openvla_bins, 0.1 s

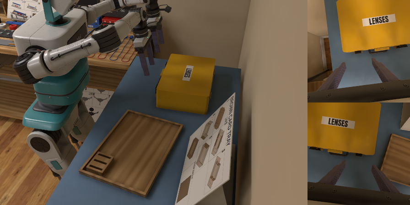R -21 -166 1475, 20 81 55, -24 59 -78, 90. L 33 -302 1654, 20 81 55, -23 58 -78, 90. Base. Camera 934, 0 -80 -60

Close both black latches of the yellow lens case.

done
